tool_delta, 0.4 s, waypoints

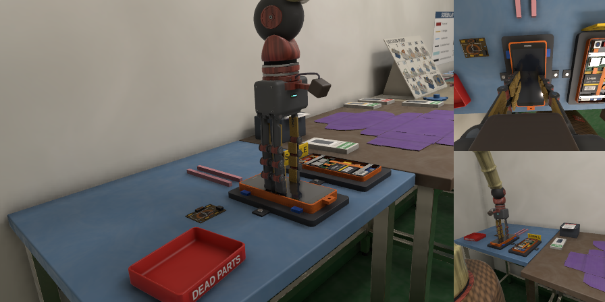R 89 238 625, 0 100 0, 73 0 68, 44. Base. Camera 1088, -2 28 96, 100 8 0

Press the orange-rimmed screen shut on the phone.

R508486483499500519474 B500500500
